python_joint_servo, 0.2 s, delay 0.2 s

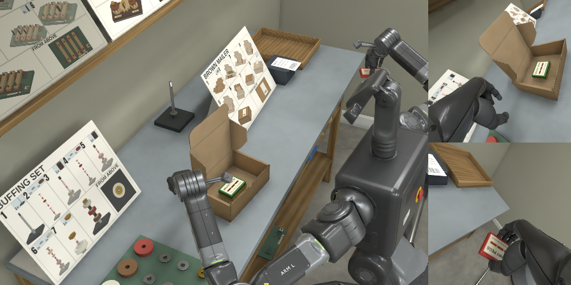R joints 124 108 -94 98 57 -87 44, 304 -697 122, 0 -1 -100, 50 -87 1, 50, tips 16 13 124, 21 77 126, 4 78 126, -12 78 122, -27 73 109. L joints 64 71 -32 112 93 -73 -4, 468 299 159, 11 -9 -99, -77 62 -14, 18, tips 15 -24 125, 15 -70 126, 6 -44 74, -10 -40 66, -22 -39 60. Torso joints 224. Base. Camera -193 1035 1177, 47 -61 -64, -82 -58 -4
right.servo_j([2.171, 1.886, -1.647, 1.717, 0.990, -1.524, 0.772])
right.gripper.move(0.050)
right.move_thumb(0.016, 0.013, 0.124)
right.move_index(0.021, 0.077, 0.126)
right.move_middle(0.004, 0.078, 0.126)
right.move_ring(-0.012, 0.078, 0.122)
right.move_little(-0.027, 0.073, 0.109)
left.servo_j([1.114, 1.246, -0.557, 1.947, 1.626, -1.282, -0.063])
left.gripper.move(0.018)
left.move_thumb(0.015, -0.024, 0.125)
left.move_index(0.015, -0.070, 0.126)
left.move_middle(0.006, -0.044, 0.074)
left.move_ring(-0.010, -0.040, 0.066)
left.move_little(-0.022, -0.039, 0.060)
torso.move(0.224)
base.move(0.000, 0.000, 0.000)

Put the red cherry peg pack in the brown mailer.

right.servo_j([2.156, 1.863, -1.637, 1.966, 1.103, -1.550, 0.806])
right.gripper.move(0.035)
right.move_thumb(0.016, 0.031, 0.122)
right.move_index(0.021, 0.067, 0.124)
right.move_middle(0.004, 0.072, 0.124)
right.move_ring(-0.013, 0.076, 0.121)
left.servo_j([1.116, 1.246, -0.556, 1.947, 1.627, -1.283, -0.063])
left.move_middle(0.006, -0.043, 0.074)
left.move_little(-0.021, -0.039, 0.060)
